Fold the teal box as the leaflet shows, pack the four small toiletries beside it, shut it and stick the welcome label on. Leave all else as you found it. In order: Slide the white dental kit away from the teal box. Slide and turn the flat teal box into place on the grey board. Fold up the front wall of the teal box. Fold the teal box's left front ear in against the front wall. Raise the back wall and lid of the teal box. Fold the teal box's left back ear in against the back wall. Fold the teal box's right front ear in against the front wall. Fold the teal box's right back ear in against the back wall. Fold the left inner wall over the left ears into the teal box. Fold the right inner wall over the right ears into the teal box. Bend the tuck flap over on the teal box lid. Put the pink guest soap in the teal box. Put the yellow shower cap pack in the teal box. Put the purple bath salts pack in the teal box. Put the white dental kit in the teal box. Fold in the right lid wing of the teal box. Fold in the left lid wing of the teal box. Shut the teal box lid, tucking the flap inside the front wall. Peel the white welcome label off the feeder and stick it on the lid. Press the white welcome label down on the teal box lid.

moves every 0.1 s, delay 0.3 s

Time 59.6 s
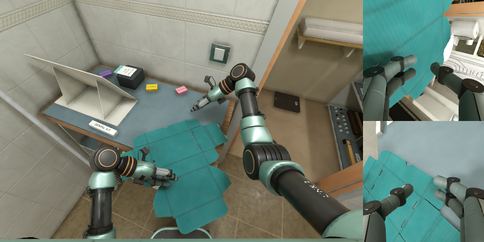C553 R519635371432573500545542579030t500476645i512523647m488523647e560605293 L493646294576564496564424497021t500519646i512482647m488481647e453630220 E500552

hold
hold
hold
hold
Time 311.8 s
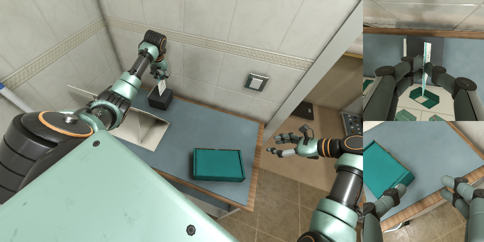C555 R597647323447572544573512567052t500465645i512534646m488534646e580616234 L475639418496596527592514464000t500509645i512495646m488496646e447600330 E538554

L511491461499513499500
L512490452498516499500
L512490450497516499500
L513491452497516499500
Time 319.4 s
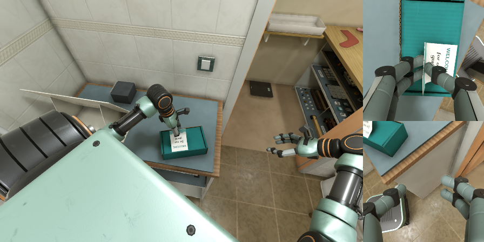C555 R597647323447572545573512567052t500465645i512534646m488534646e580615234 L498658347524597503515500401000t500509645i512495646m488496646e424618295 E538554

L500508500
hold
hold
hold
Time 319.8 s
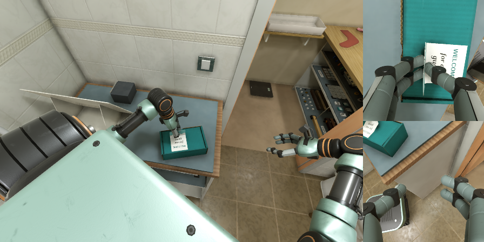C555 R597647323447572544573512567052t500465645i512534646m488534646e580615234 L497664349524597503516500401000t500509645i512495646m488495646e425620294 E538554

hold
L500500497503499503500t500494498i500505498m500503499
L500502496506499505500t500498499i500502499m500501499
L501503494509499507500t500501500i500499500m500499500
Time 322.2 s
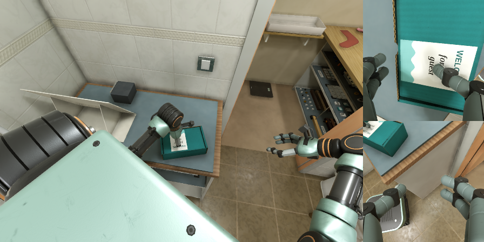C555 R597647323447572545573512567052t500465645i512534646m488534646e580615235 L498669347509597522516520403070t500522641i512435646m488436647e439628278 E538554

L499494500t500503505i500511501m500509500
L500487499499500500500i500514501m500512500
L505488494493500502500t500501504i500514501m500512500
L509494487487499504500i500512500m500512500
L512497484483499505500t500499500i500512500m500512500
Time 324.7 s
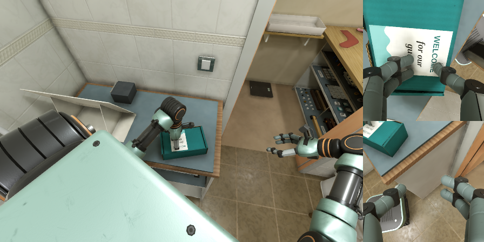C555 R597647323447572544573512567052t500465645i512534646m488534646e580615234 L496670338500600497516497401028t500523645i512478646m488478646e443628283 E538554

L500486503m500499501
L498487517t500501500
L495495528
L495504522
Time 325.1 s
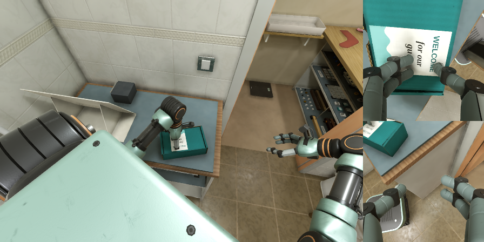C555 R597647323447572544573512567052t500465645i512534646m488534646e580615235 L496668339500600496516496401030t500524646i512477646m488477646e443628283 E538554

L497510507m500501500
L499512499
L500510498
L500506498
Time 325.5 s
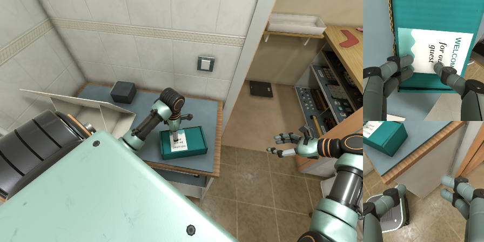C555 R597647323447572544573512567052t500465645i512534646m488534646e580615234 L494668347500600496516496401031t500524646i512477646m488476647e442626291 E538554

L500504498
L500495499m500501500
L502486499
L514486501
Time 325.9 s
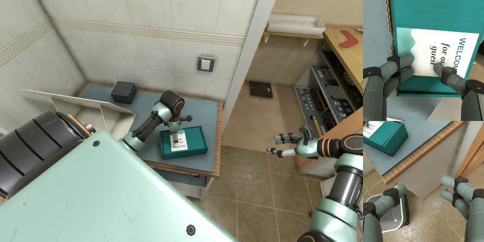C555 R597647324447572545573512567052t500465645i512534646m488534646e580616235 L494670348500600497516497401030t500524645i512477646m488476647e442626292 E538554

L525494502
L520503501
L507509500500500500500
L500512499
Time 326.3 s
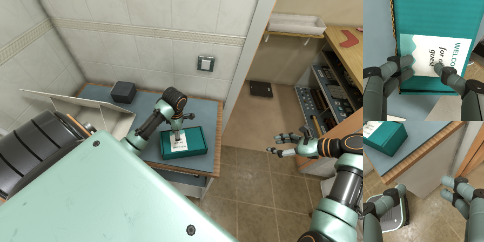C555 R597647323447572544573512567052t500465645i512534646m488534646e580615234 L498666348500600497516497401030t500524645i512477646m488477647e445626291 E538554

L498510499
L498506499
hold
Lt500499500
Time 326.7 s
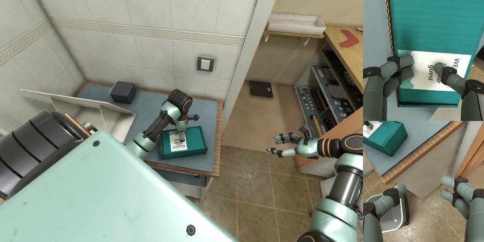C555 R597647323447572545573512567052t500465645i512534646m488534646e580616234 L502670348500600497516497401030t500525645i512477646m488477647e451628291 E538554

hold
hold
hold
L497487498t500504500i500494500m500494500
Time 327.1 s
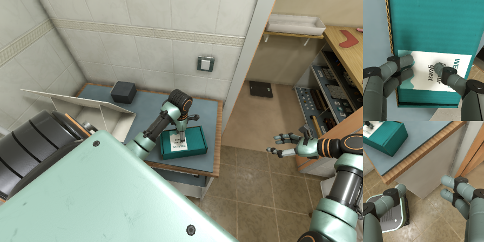C555 R597647324447572545573512567052t500465645i512534646m488534646e580615235 L502670349500600497516497401030t500525645i512477646m488477646e451628291 E538554

L496469497502500499500t500511500i500488500m500488500
L492458496505500496500t500510500i500490500m500489500
L486458492508500493500i500494500m500494500
L482457490510500492500t500502500
L483461489510500492500
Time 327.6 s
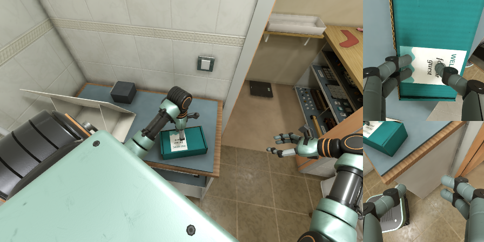C555 R597647323447572544573512567052t500465645i512534646m488534646e580615234 L501664348501600498516498401038t500528645i512473647m488473647e450627292 E538554

L491477493506500495500
L497492497
L501499500
hold
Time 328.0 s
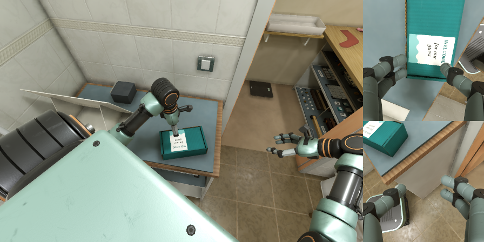C555 R597647323447572545573512567052t500465645i512534646m488534646e580616234 L495646345512599512516510402050t500534645i512467646m488467647e429620296 E538554

hold
hold
hold
L499499498
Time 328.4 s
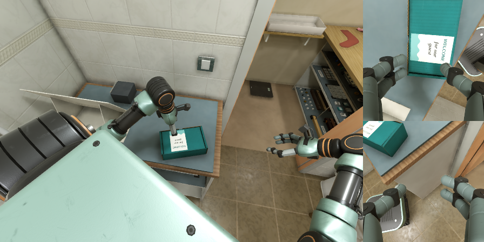C555 R597647323447572544573512567052t500465645i512534646m488534646e580615234 L495644345513598513517511402050t500534645i512467646m488467647e425618297 E538554

hold
hold
hold
hold
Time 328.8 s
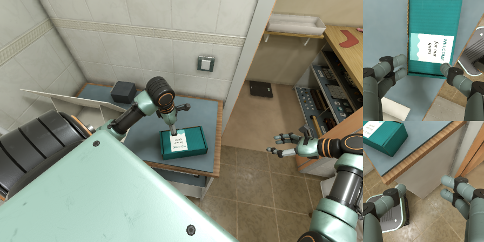C555 R597647323447572545573512567052t500465645i512534646m488534646e580615234 L494644345513598513517511402050t500534645i512467646m488467647e425618297 E538554

L499499499
hold
hold
hold
hold
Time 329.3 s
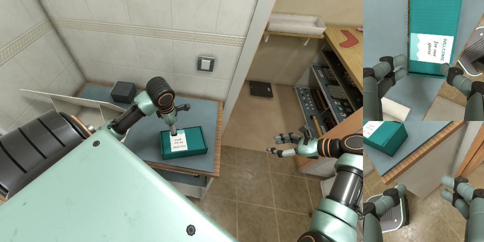C555 R597647323447572545573512567052t500465645i512534646m488534646e580615234 L494644344513598513517511402050t500534645i512467646m488467647e425618297 E538554

hold
hold
hold
hold
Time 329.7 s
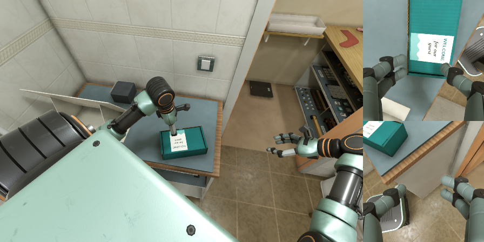C555 R597647323447572544573512567052t500465645i512534646m488534646e580615234 L494644345513598513517511402050t500534645i512467646m488467647e425618297 E538554

hold
hold
hold
hold
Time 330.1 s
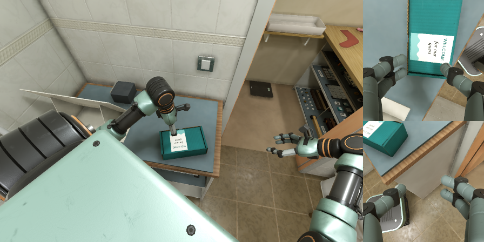C555 R597647323447572544573512567052t500465645i512534646m488534646e580615234 L494644345513598513517511402050t500534645i512467646m488467647e425618297 E538554

done
